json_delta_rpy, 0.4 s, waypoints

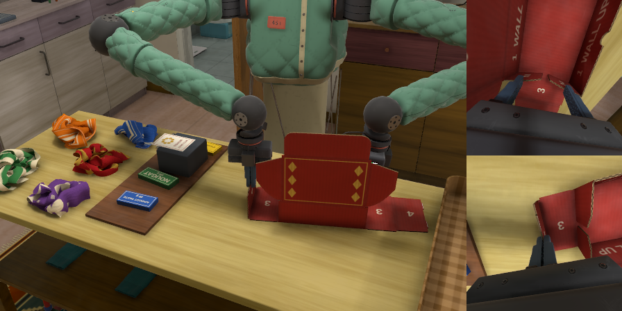R 766 -30 72, 1 0 -100, -3 100 0, 2. L 759 267 84, 2 -11 -99, -100 -3 -1, 81. Base. Camera 1838 184 825, -83 -20 -52, -21 98 -4

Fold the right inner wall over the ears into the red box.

{"right": {"position": {"x": 1.1, "y": 7.3, "z": 18.7}, "rotation": {"roll": -0.4, "pitch": 0.2, "yaw": 0.0}, "grip": 0.00}, "left": {"position": {"x": -2.0, "y": 1.8, "z": -21.5}, "rotation": {"roll": 0.5, "pitch": 0.6, "yaw": -0.1}, "grip": 0.75}}
